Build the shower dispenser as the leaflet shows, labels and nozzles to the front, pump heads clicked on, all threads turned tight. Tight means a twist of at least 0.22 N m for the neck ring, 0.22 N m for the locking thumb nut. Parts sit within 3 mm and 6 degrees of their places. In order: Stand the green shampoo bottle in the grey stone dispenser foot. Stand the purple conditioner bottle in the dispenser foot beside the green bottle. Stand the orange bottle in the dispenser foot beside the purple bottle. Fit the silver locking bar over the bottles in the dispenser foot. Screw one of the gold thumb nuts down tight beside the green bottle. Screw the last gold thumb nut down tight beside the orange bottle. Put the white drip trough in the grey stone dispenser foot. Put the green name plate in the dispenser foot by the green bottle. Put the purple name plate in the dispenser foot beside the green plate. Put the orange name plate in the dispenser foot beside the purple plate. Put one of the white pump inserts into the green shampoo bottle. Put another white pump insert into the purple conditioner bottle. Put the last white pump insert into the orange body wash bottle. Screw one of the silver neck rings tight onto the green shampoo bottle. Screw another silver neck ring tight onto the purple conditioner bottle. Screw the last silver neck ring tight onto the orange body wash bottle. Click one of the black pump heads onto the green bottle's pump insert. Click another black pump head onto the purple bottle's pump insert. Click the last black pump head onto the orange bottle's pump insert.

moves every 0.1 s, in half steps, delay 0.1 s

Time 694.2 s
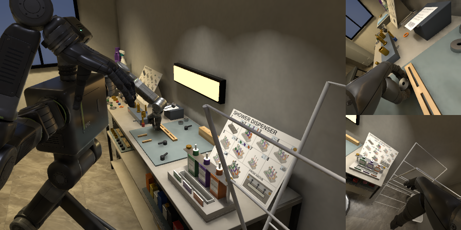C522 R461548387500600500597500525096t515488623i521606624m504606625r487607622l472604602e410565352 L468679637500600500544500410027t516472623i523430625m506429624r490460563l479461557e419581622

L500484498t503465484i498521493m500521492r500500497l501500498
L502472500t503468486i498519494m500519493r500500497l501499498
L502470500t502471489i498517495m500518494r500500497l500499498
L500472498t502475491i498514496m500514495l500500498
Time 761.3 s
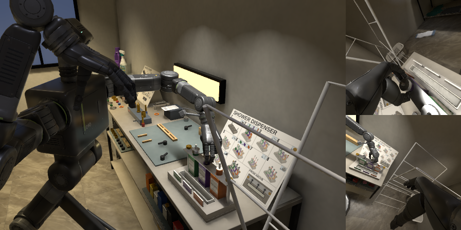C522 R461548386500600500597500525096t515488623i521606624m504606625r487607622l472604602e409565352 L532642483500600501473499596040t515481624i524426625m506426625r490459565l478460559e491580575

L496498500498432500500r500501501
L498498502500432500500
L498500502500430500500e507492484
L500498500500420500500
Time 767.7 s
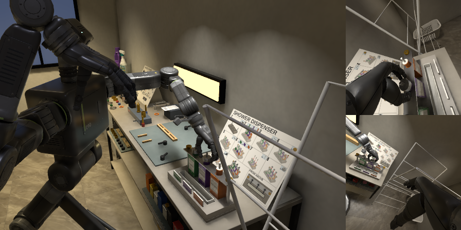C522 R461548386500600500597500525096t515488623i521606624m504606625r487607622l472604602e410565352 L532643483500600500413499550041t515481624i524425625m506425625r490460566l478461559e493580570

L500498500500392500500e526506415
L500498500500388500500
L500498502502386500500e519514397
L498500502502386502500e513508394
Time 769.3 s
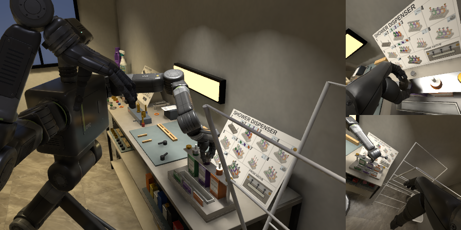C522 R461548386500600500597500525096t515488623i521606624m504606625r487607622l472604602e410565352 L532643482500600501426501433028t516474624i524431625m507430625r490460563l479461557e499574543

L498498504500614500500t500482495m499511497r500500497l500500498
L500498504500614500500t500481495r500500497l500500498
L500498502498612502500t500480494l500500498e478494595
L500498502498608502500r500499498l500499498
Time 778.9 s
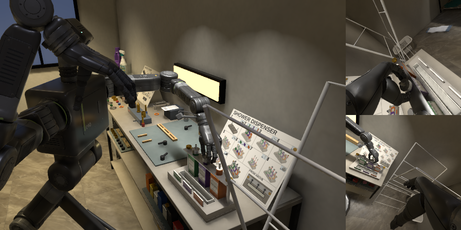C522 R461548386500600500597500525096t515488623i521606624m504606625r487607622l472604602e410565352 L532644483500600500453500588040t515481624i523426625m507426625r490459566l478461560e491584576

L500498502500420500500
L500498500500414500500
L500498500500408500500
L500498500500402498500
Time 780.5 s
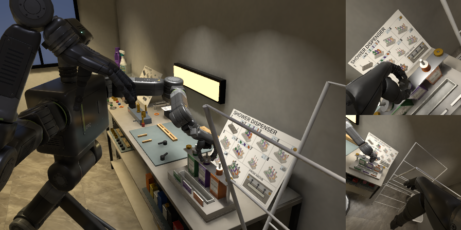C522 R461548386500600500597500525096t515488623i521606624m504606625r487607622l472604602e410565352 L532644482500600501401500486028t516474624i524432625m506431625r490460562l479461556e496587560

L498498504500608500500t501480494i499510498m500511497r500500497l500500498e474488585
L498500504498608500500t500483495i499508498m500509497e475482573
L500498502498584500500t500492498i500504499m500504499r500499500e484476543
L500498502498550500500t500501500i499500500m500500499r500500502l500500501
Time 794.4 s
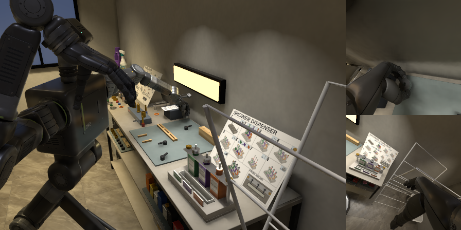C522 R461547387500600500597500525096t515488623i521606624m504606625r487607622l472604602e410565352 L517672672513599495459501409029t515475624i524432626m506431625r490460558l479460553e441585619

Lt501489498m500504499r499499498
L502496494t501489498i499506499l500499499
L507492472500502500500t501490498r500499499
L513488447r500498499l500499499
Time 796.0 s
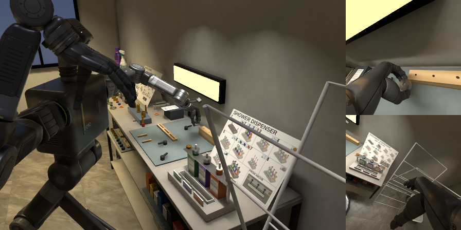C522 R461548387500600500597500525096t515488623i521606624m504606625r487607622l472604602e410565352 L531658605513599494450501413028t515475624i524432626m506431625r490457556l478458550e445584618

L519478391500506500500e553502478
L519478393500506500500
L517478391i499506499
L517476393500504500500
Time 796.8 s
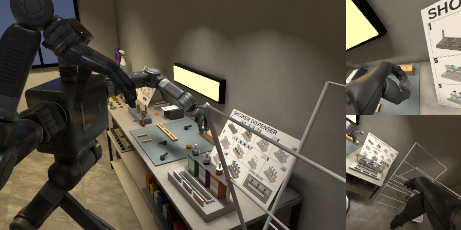C522 R461548386500600500597500525096t515488623i521606624m504606625r487607622l472604602e410565352 L538649558513599494444502417029t515475624i524432626m506431625r490457556l478458550e471587602

L511478392500506500500
L511476392500506500500t502491498
L507476392
L507476390500504500500e556498419
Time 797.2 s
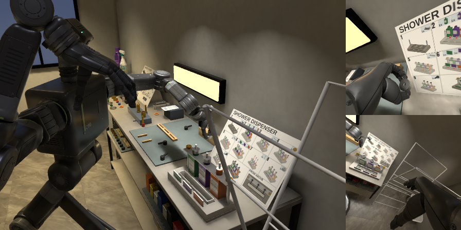C522 R461548386500600500597500525096t515488623i521606624m504606625r487607622l472604602e410565352 L540645535513599493442502419029t515475624i524432626m506431625r490457556l478458550e484588587

L505476392500506500500e550494416
L503476392500506500500e544494414
L501476392t500490498i499507498m500504499e540496408
L501476392500504500500e534494408
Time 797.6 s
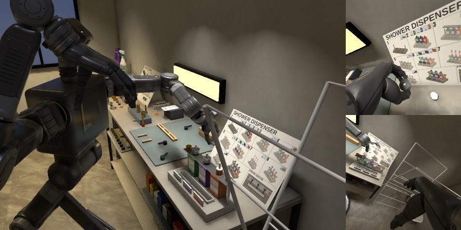C522 R461548386500600500597500525096t515488623i521606624m504606625r487607622l472604602e410565352 L541640512512599493439502421029t515475624i524432626m506431625r490457556l478458550e494587569

L501476392500506498500e529492403
L499476392498506498500t501489497e520492405
L499476392498506500500e517474397
L499476394t502488497e509468398
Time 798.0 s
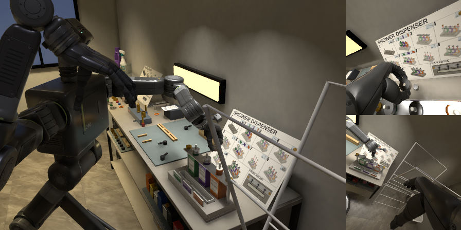C522 R461548386500600500597500525096t515488623i521606624m504606625r487607622l472604602e410565352 L542635488512599493436502423029t515475624i524432625m506431625r490457556l478458550e498583548

L501476396500504498500t502485497i498509498m500506498e503478394
L499478400500504498500t502482495i498511497m500508497e495488400
L500490422500504500500t502481495
L501496446t502482495
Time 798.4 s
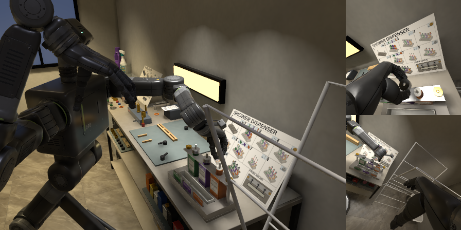C522 R461548386500600500597500525096t515488623i521606624m504606625r487607622l472604602e410565352 L542632467512599493434503425028t515474624i524432625m506431625r490457556l478458550e498580527

L499504476498502498500
L498500494498502498500t501488497i499508498m500505499
hold
hold
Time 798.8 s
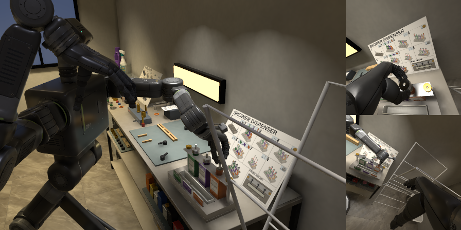C522 R461548386500600500597500525096t515488623i521606624m504606625r487607622l472604602e410565352 L542632463513599492433503426028t515475624i524432625m506431625r490457556l478458550e497581524

hold
hold
L498498504
L496498506
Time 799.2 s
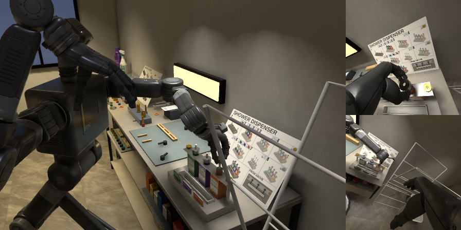C522 R461548386500600500597500525096t515488623i521606624m504606625r487607622l472604602e410565352 L542632463513599492433503426028t515475624i524432625m506431625r490457556l478458550e497581524

hold
hold
hold
L500500502502500502500
L500502502504500504500
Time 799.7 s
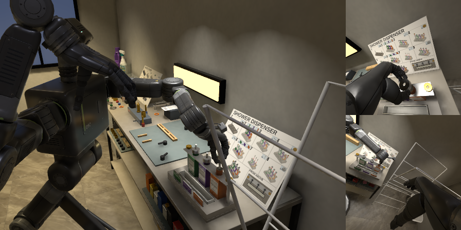C522 R461548386500600500597500525096t515488623i521606624m504606625r487607622l472604602e410565352 L542632464513599492433503426028t515475624i524432625m506431625r490457556l478458550e497581524

L498508502504500504500
L498512502504500502500
L498518504
L498520504
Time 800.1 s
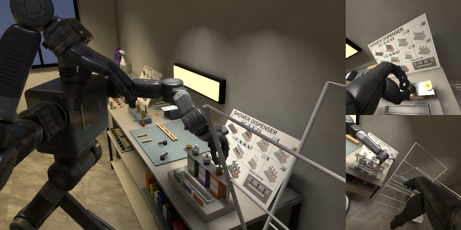C522 R461548386500600500597500525096t515488623i521606624m504606625r487607622l472604602e410565352 L542635464510599496433503426028t515475624i524432625m506431625r490457556l478458550e497582523

L500520504
L500518502
L498520502
L498518502
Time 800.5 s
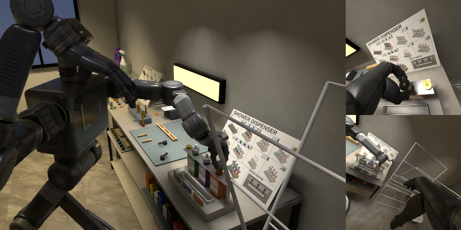C522 R461548386500600500597500525096t515488623i521606624m504606625r487607622l472604602e410565352 L542640464510599496433503426028t515475624i524432625m506431625r490457556l478458550e497585522

L498510502
hold
L498500502
Lt502486497i498509498m500506498
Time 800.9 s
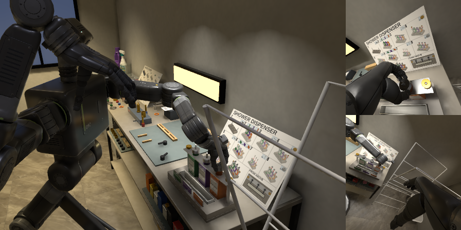C522 R461548386500600500597500525096t515488623i521606624m504606625r487607622l472604602e410565352 L542642464510599496433504426028t515475624i524432625m506431625r490457556l478458550e497586522

L498500502500504500500t502483495i498510497m500507497
L498500502500522500500
L500500504498544500500e510488547
L500500504498570500500t501480495i499512497m500508498
L500500504500592500500t502477494i499513497m500510497
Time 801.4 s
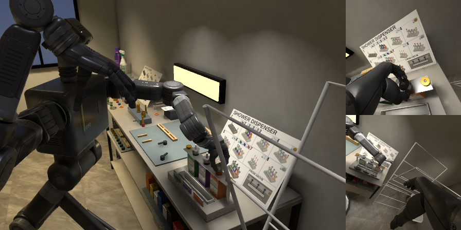C522 R461548386500600500597500525096t515488623i521606624m504606625r487607622l472604602e410565352 L542642464509599493418504442028t515475624i523432625m506431625r490457556l478458550e498584532

L498500504500600502500t501479494m500509497e503486600
L498500504500602502500t502478494m500510497
L500500502500602500500t501480494m500509497
L500500502498602500500t501482495i498512497m501508498e491496574
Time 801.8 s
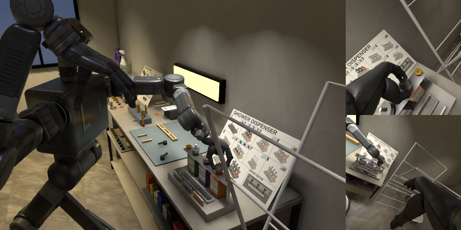C522 R461548386500600500597500525096t515488623i521606624m504606625r487607622l472604602e410565352 L542642464502599490401503511027t515474624i524432625m506432625r490457556l478458550e498582551

L498500502498590502500t501483495i498511497m501507498e494486546
L500500502498576502500t501484496i498510498
L500500502498572500500m500507498
L500500502498568500500t501485496m500506498
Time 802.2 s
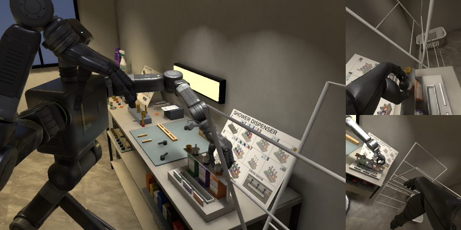C522 R461548386500600500597500525096t515488623i521606624m504606625r487607622l472604602e410566352 L542642464495599491426502567028t515475624i524432626m507431625r490457556l478458550e497581558

L500500502498566500500i498509497
L500500502500566500500t501486497m500505499
L500500502500574500500t501487497i499508498e500564458
L500500502500580500500t501484496i499509498m500506498e501564434
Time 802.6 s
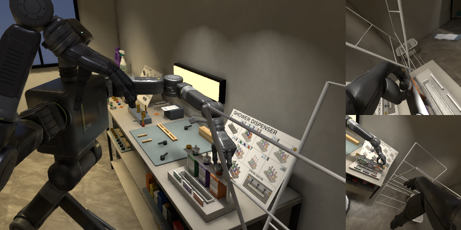C522 R461548386500600500597500525096t515488623i521606624m504606625r487607622l472604602e410565352 L542642464491599494467503594029t515475624i523432625m507431625r490457556l478458550e497590553

L498502502500580500500t501483496i499510498
L498500502500574500500
L498500502500568500500
L498500502500556500500t500492498i499505499m500503499
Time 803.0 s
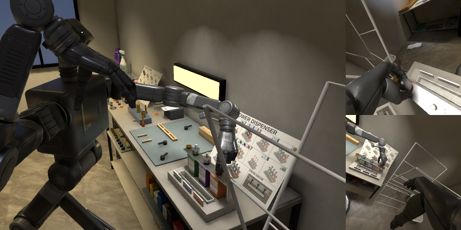C522 R461548386500600500597500525096t515488623i521606624m504606625r487607622l472604602e410565352 L542642464488599499522504597028t515475624i524432625m507432625r490457556l478458550e498594535

L498498502502538498500t500501500i500500499m500501500
L498498504502522498500i500499500m500499500
Lt500501500i500498500m500498500
Lt500501500i500498500m500497500
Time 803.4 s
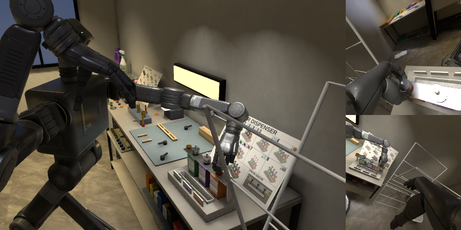C522 R461548386500600500597500525096t515488623i521606624m504606625r487607622l472604602e410565352 L542642464489599502545504589032t515477624i524431625m506431625r490457556l478458550e496591523

Lt500502500i500497500m500497500
Lt500504500i500495500m500495500r500501504l500501503
Lm500497500
L498498500500496500500t500502500i500498500r500502507l501502506
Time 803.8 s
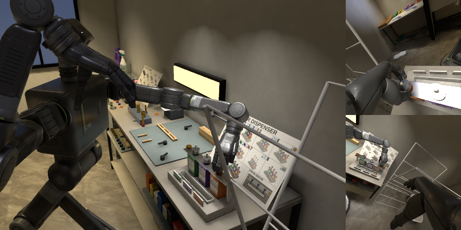C522 R461548386500600500597500525096t515488623i521606624m504606625r487607622l472604602e410565352 L542642464489599502545503589039t515480624i524426625m507426625r490458558l478459552e496591523

L500498502502480498500l501501503
L498498504504464498500r500499503
L498498506504446496500r500500502l500500502e508512596
L498496504504428494500r500500502
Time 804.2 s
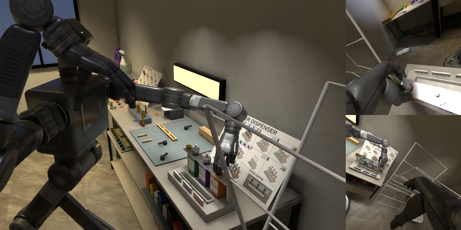C522 R461548386500600500597500525096t515488623i521606624m504606625r487607622l472604602e410565352 L542642464490599503528500596041t515481624i524425625m507425625r490459563l479460556e498593537

L496496502504418494500r500501502
L494498500504418494500l500500502
L496496500504418494500
L498498500504420496500
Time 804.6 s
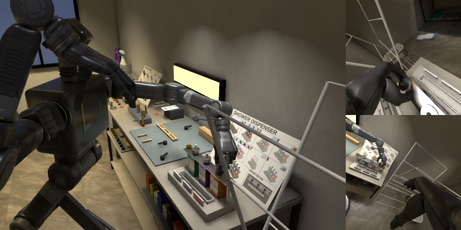C522 R461548386500600500597500525096t515488623i521606624m504606625r487607622l472604602e410565352 L542642464493600502471496596041t515481624i524425625m507425625r490460566l478461559e497591553

L498498500502420496500
L498498502502418496500
L498496502502414494500
L498496500502412494500
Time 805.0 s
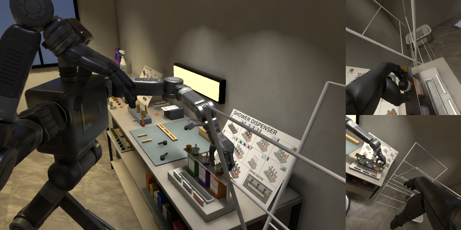C522 R461548386500600500597500525096t515488623i521606624m504606625r487607622l472604602e410565352 L541642464495600501422495562041t515481624i524425625m507425625r490460566l478460559e498586553

L498498500502410494500
L500498502502408496500
L500498502500408496500e501502426
L500498502500410496500
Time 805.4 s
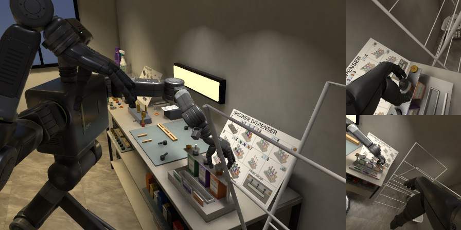C522 R461548386500600500597500525096t515488623i521606624m504606625r487607622l472604602e410565352 L542642464499600500400499502041t515481624i524425625m507425625r490460566l478460559e499587540

L498498502502408498500
L496500502502408502500e486510405
L496500502502410502500t500498500i500502500m500502500
L498500502502434500500t500495500i500505500m500505500
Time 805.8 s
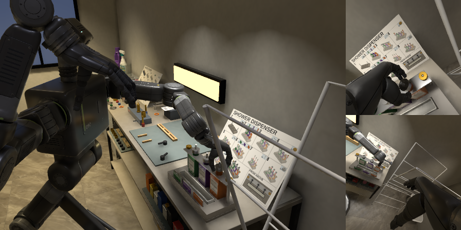C522 R461548386500600500597500525096t515488623i521606624m504606625r487607622l472604602e410565352 L542642464500600500420500440041t515481624i524425625m507425625r490460566l478460559e496589522

L496500502500462500500t500495500i500505500
L498498504500484500500t500496500i500505500m500505500
L498498506500494502500t500496500i500504500m499500500
Lt501489498i499505499m500505499r500500499l501500499
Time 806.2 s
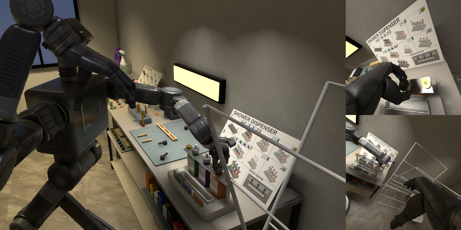C522 R461548386500600500597500525096t515488623i521606624m504606625r487607622l472604602e410565352 L542642464500600500438500421031t515477624i524431625m507430625r490460566l478460559e495590517

L496498502500502500500t502475492i498511497m499511496r500500497l501500498
L496498502500522500500t503469488i498515495m500515494l501500497
L498498502500546500500t502474491i498514496m500513495r500500497e514490543
L500498504500572500500t501476492i498515496m500514495r500500497l500500498
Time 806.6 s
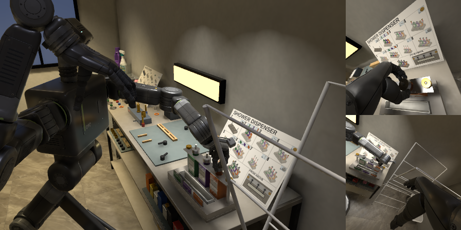C522 R461548386500600500597500525096t515488623i521606624m504606625r487607622l472604602e410565352 L542642464500600500430500428027t516473624i524432625m506430625r490460563l479460557e496589521

L498498504500590500500t500478493i498514496m499513496r500500497l500500498
L498498504500600500500t500480494i499512497m499512496r500500497l500499498e512488595
L498498502498602500500t500482495i499510498m500510497r500500497l501499498
L498498502498604502500t499484496m500509497l500499498
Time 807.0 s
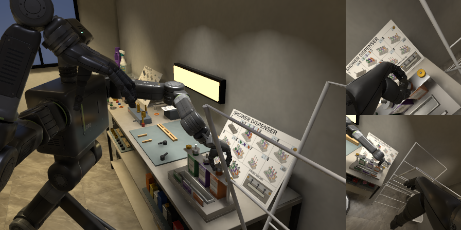C522 R461548386500600500597500525096t515488623i521606624m504606625r487607622l472604602e410565352 L542642464500600501401500486028t516474624i524432625m506431625r490460559l479460554e499587540

L498498502498604502500t499485496i499509498r500499498l500499498e496496582
L498498504498598500500t499486497i499508498m500508498l500499498
L500498504498592500500t499487497i499507498m500507498e494490548
L500498504498584500500r499499499
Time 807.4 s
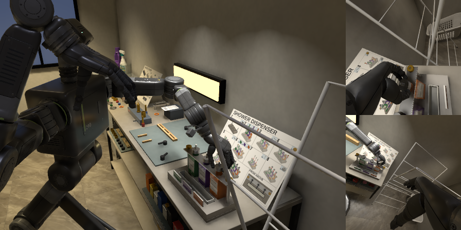C522 R461548386500600500597500525096t515488623i521606624m504606625r487607622l472604602e410565352 L541642464500600501417499556028t515475624i524432625m506431625r490459557l479458552e498585554

L502498504498580500500t500488497i499506498l500500499
L500498502498574500500m500506498r500499499
L502498502498574500500t500487497m500507498r500498499
L500498502498576500500t500485496i499507498
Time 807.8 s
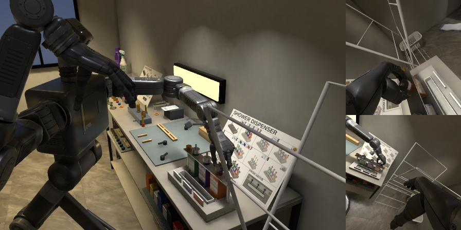C522 R461548386500600500597500525096t515488623i521606624m504606625r487607622l472604602e410565352 L542642464500600501461499592029t515475624i523432625m506431625r490458556l478458551e497589555

L500496502500578500500t501483495i499508498m500509497
L500498502500588498500
L498498502500592500500t500487497i500507499m500507498
L498498502498570500500t500496499i500502499m500502499
